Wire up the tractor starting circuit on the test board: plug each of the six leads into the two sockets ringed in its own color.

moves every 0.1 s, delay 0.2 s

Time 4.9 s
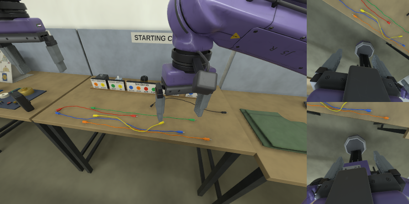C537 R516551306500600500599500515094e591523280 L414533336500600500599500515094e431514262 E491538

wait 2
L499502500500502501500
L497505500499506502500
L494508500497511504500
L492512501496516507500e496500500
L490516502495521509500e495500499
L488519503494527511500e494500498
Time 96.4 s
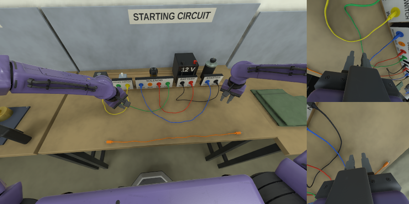C552 R604630349514599502573491433024e609529276 L457630340512595528563471572024e414518276 E495553

R515516435503537503500e478467478 L472517428486465507500
R515515438503536502500e467464488 L474516432487466506500
R514513445503533501500e464468496 L478515440487468504500
R512510454503528500500e467476501 L483512451489473503500
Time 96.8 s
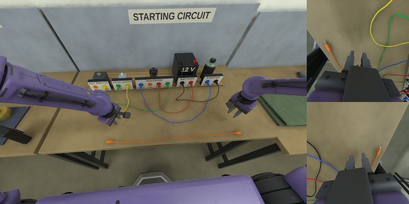C552 R608635328511599501542496409024e604520268 L448635318496599516532486594024e425510270 E495553

R510508466502521500500e473483504 L488509463491479502500e509498498
R507506477502514500500e481490505 L492506476494486501500e507499499
R504503487501508500500e489495504 L495503487
Re494498502
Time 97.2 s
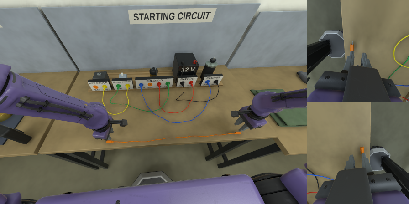C552 R612638314510599501513500401024e596514268 L443638302491600503504497600024e429509268 E495553

hold
L500500499
R500500500
hold
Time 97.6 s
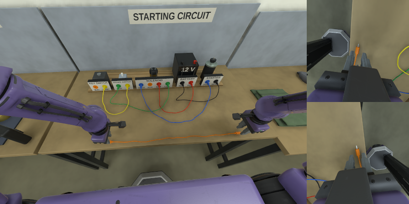C552 R613639312510599501508500400024e594513268 L442639300490600501500499600024e429509268 E495553

R500505500 L500505500
R500514501500501500500 L501514499499500500500
R500521501 L501522499
R501524502 L501525500
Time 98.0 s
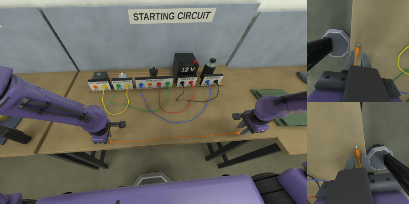C552 R613640312510599501508500400024e594513270 L442640300490600500500499600024e430509269 E495553

R500523501 L500522501
R500518500 L500517500
R500511499 L499511499
R500505499
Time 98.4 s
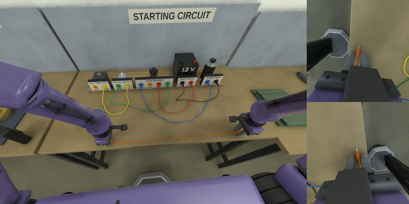C552 R613647312510599501508500400024e595517276 L442647300490600499500501600024e435513275 E495553

hold
L500501500
R500500500500500500476 L500500500500500500476
hold
